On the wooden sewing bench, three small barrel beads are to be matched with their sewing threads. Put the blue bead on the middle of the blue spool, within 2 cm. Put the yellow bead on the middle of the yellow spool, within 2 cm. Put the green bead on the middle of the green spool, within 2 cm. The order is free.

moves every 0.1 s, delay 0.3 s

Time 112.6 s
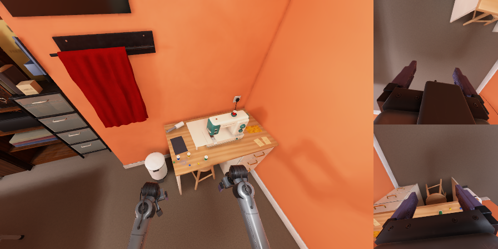C546 R566702313500600500404500471094e572655223 L461715296500600500596500529094e455653206

hold
B500500503
B501500511
B502500521
B503500531
B504500541
B504500550
B505499558
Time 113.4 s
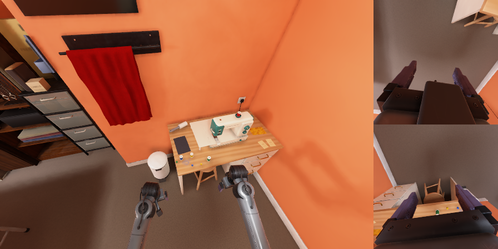C546 R564702314500600500405500470094e572655223 L460715296500600500595500530094e455653206

B505499565
B506499570
B506499574
B507499577
B507499577
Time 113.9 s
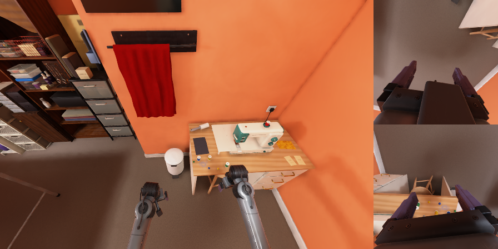C547 R560703314500600500405500469094e568656222 L456715295500600500595500531094e452654206

B507499576
B506500575
B506500573
B506499568
B505499561
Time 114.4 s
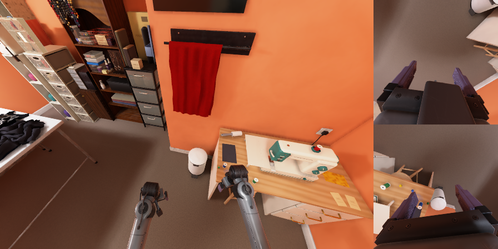C547 R559703310500600500405500469094e568656218 L454715290500600500595500532094e451654201

B504499554
B504499546
B503499537
B502500527
B502500517
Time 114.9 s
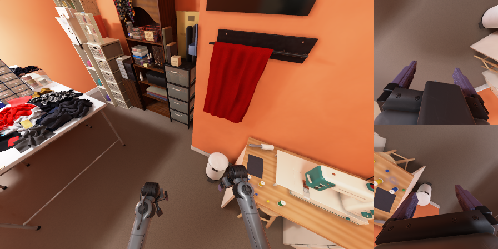C547 R559703313500600500405500470094e566656222 L454715295500600500595500530094e450653206

hold
hold
hold
hold
hold
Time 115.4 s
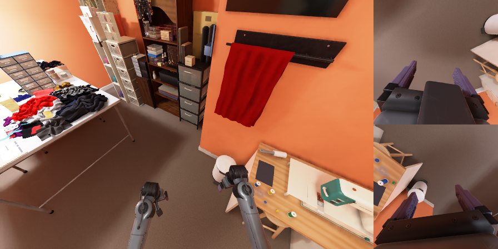C547 R564701309500600500404500472094e569655219 L459714293500600500596500529094e453652202

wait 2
R500503500e500503500 L500503500e500503500
R500509500e500509500 L500509500e500509500
R500516500e500516500 L500516500e500516500
R500521500e500520500 L500521500e500520500
R500525500e500521500 L500525500e500521500
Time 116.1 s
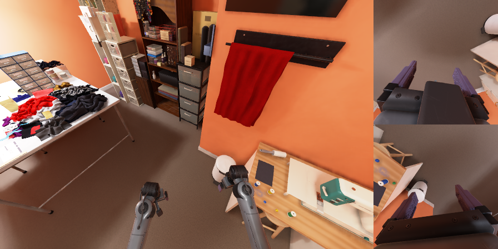C547 R564702309500600500404500472094e569655218 L459714293500600500596500529094e453652203

R500525500e500521499 L500525500e500520500
R500522500e500520500 L500521500e500520500
R500519500e500520500 L500519500e500520500
R500519500e500520500 L500520500e500520500
R500520500e500520500 L500520500e500520500
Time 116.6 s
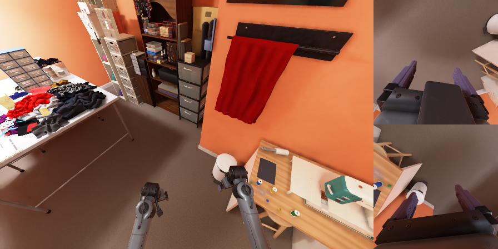C547 R562708310500600500404500472094e567660219 L457721293500600500596500529094e450657204

R500520500e500520500 L500520500e500520500
R500519500e500520500 L500519500e500520500
R500520500e500520500 L500519500e500520500
R500520500e500520500 L500519500e500520500
R500519500e500520500 L500519500e500520500
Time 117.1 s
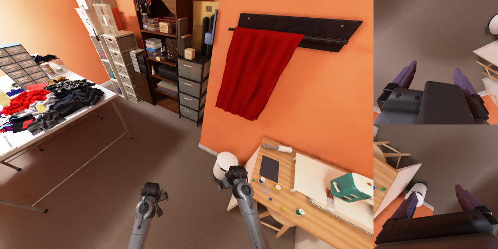C547 R562705309500600500405500470094e569658218 L457718291500600500595500530094e452655201

R500519500e500520500 L500519500e500520500
R500516500e500520500 L500517500e500520499
R500511500e500517500 L500511500e500517499
hold
L500501500
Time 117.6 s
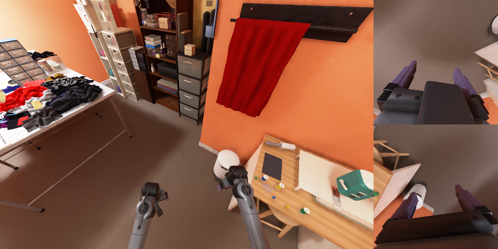C547 R563709311500600500404500471094e569661221 L458721294500600500596500529094e452658204

L500501500
hold
hold
R514502505500493500460
R529504510500486500460
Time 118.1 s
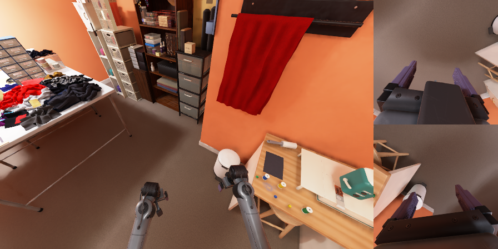C547 R559704312500600500404500471094e565657222 L454717295500600500596500529094e448655205

R540505514500484500460
R545507516500484500500
R548507518500484500460
R549506518500484499473
R550506517501484499500
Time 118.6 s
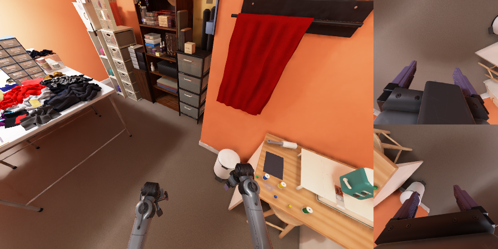C547 R568706315500600500410500457079e561658225 L452717296500600500596500528094e445655206

R549507517501484500500
R548507517500484500500
R549506518500484499500
R548507517500484499500
R544508515500484500500
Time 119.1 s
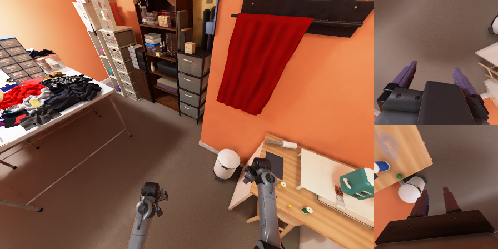C547 R597710325499600500429500430037e569655240 L454717295500600500596500529094e448655205

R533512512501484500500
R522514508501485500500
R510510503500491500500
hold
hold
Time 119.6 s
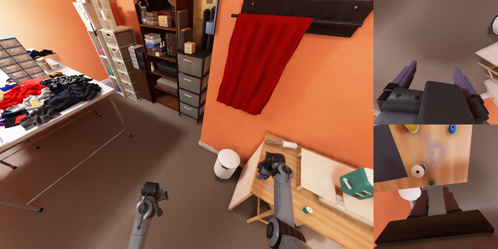C547 R618714333500600500450499413037e582649253 L452718296500600500596500528094e445655206

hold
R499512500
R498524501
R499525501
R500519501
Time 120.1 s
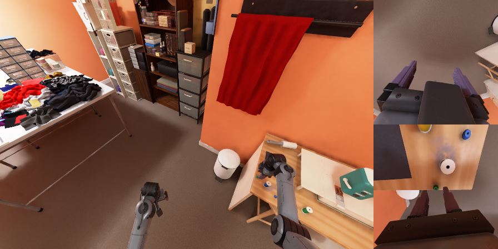C547 R622718334500600500460500408037e585647254 L452718296500600500596500528094e445655206

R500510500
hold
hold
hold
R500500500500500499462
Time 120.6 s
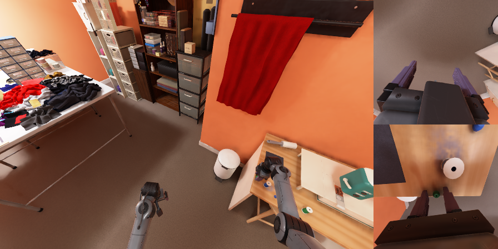C547 R621728334500600500460500408037e588645256 L452718296500600500596500528094e445655206

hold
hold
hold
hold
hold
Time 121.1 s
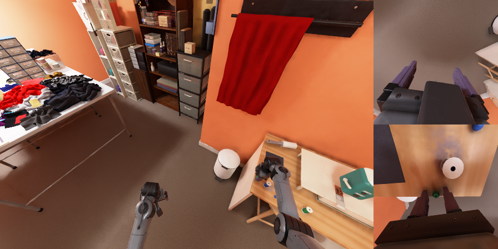C547 R623727335501600500461500408037e590645257 L454717295500600500596500529094e448655205

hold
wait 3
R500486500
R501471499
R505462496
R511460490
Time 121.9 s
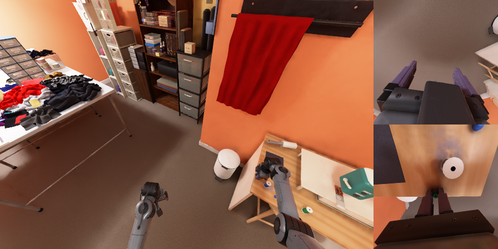C547 R623727336500600500461500408017e590645257 L454717295500600500596500529094e448655205

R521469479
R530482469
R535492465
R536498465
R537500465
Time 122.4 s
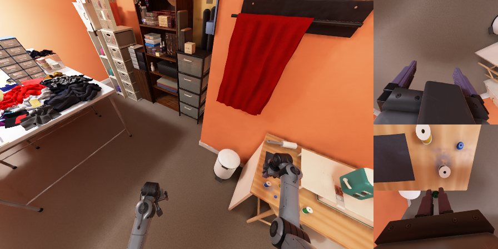C547 R625711331501600501460501408017e583649252 L452718296500600500596500528094e445655206

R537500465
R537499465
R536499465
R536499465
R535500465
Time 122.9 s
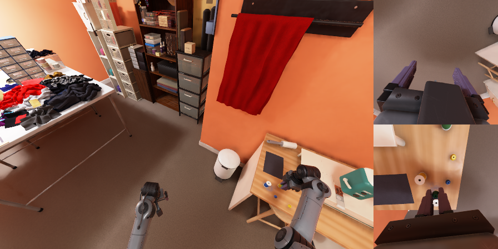C547 R646708310500600500460500408017e587650245 L452718296500600500596500528094e445655206

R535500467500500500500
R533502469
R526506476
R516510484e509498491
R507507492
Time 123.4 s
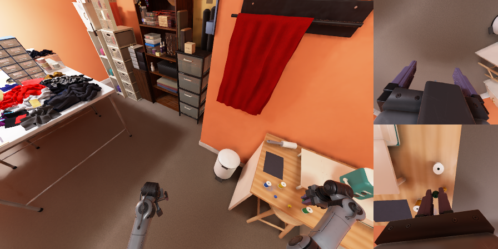C547 R668707292500600500461500408017e598648241 L454717295500600500596500529094e448655205

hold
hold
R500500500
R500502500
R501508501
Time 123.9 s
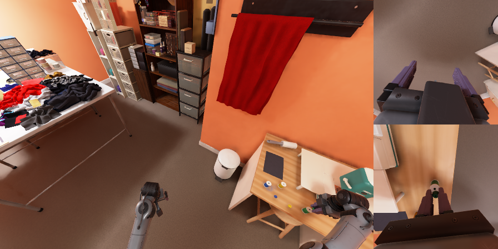C547 R676710284500600500461500408017e603646238 L454717295500600500596500529094e448655205

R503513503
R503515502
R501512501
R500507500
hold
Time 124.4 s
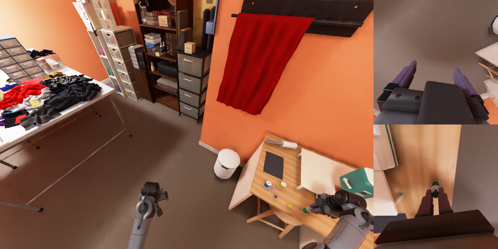C547 R677713285500600500461500408017e605645237 L454717295500600500596500529094e448655205

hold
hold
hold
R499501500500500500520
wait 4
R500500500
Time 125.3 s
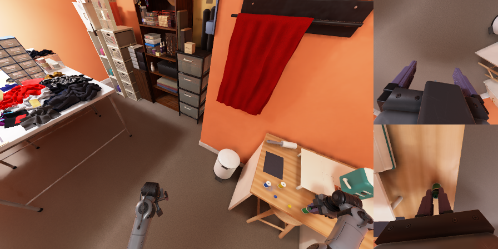C547 R677716285500600500461500408017e606645236 L454717295500600500596500529094e448655205

hold
hold
hold
hold
R499491501
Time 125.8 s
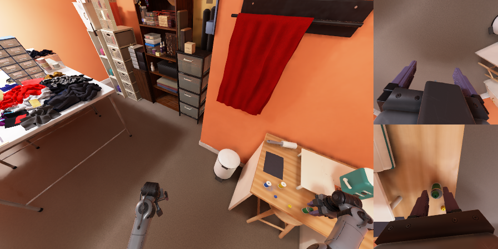C547 R677716285500600500461500408037e606645236 L454717295500600500596500529094e448655205

R495483502
R481485505
R467492508
R460501511
R461508511
R472514507
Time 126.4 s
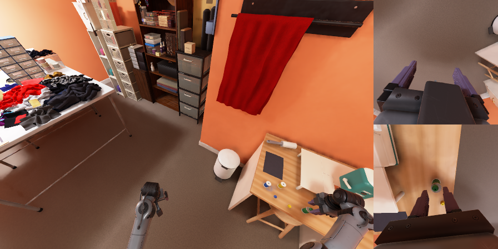C547 R674711286501600500461500408037e602647237 L455717295500600500596500529094e448655205

R484517504
R493511502
R498504501
hold
hold
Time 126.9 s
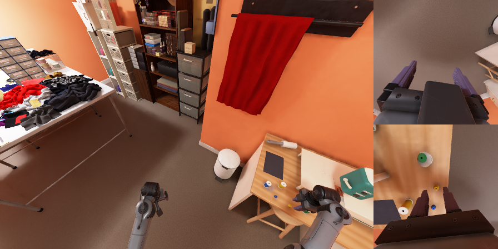C547 R657715291500600500461500408037e590652235 L454717295500600500596500529094e448655205

R500512500
R500524501
R501525500
R501518500
R500510500
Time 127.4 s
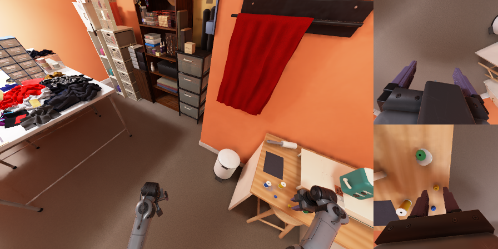C547 R656719291500600500461500408037e591652234 L454717295500600500596500529094e448655205

hold
hold
hold
R500500500500500500463
hold
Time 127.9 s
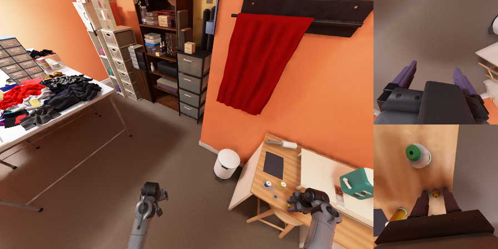C547 R656727291500600500461500408037e594651233 L454717295500600500596500529094e448655205

hold
hold
hold
hold
hold
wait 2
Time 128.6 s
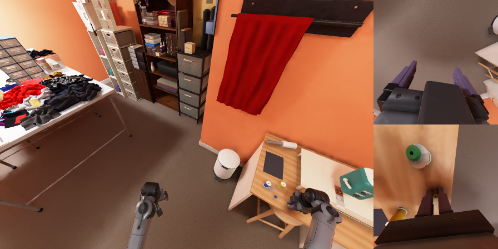C547 R656727291500600500461500408017e594651233 L454717295500600500596500529094e448655205

hold
R500487500
R500473502
R500465509
R500464518
R502473530
R503484540
R502492544
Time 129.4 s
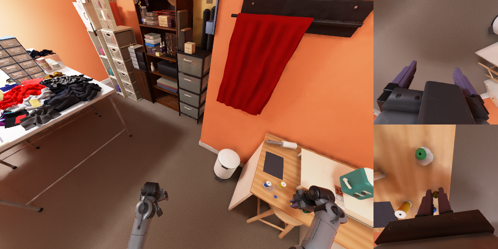C547 R656717293500600500461500408016e591652235 L454717295500600500596500529094e448655205

R502497543
R501501534
R501502524
R500502513
hold
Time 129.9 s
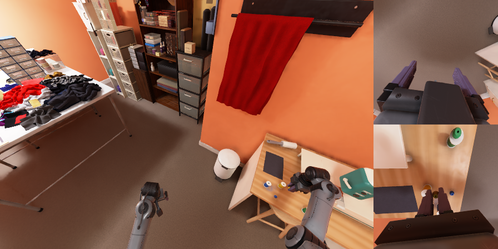C547 R657709311500600500461500408016e599645249 L454717295500600500596500529094e448655205

hold
R500501499
R500502500
R500508500
R500514500
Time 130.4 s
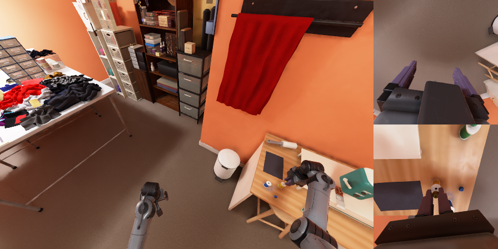C547 R657709320500600500461500408016e602642253 L454717295500600500596500529094e448655205

R500515500
R500512500
R500507499
hold
R499501500
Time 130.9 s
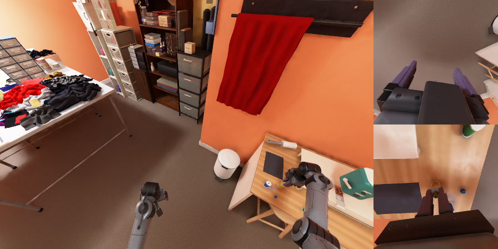C547 R657714320500600500461500408016e604641253 L454717295500600500596500529094e448655205

hold
R499501500500500500520
hold
hold
hold
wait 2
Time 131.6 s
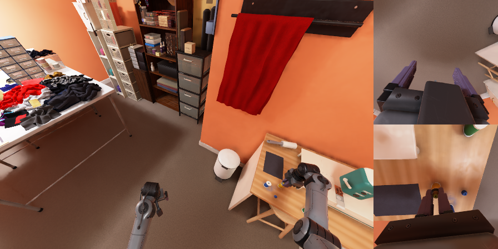C547 R658716320500600500461500408016e604641253 L454717295500600500596500529094e448655205

hold
hold
R498491499
R495482496
R484485486
R473492475
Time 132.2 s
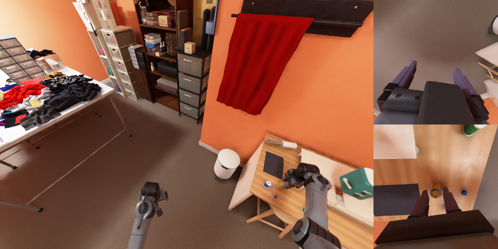C547 R657716320500600500461500408036e604641253 L454717295500600500596500529094e448655205

R466502469
R467509471
R476515479
R486517487
R494511494
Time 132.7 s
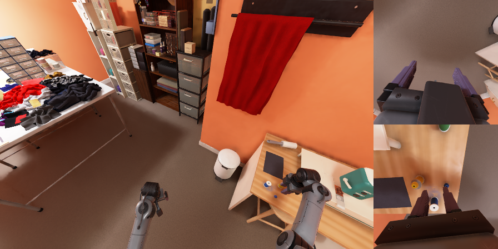C547 R647710311501600500461501408036e590650244 L454717295500600500596500529094e448655205

hold
hold
hold
R501512501
R502524502e509499496
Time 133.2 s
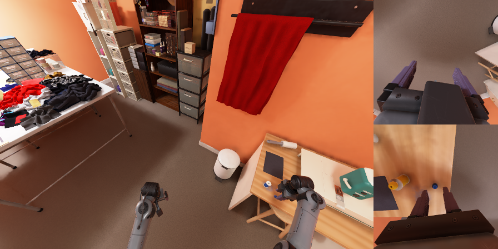C547 R639716304500600500461500408036e584653237 L454717295500600500596500529094e448655205

R502525501
R501520501
R500510501
R500502500
hold
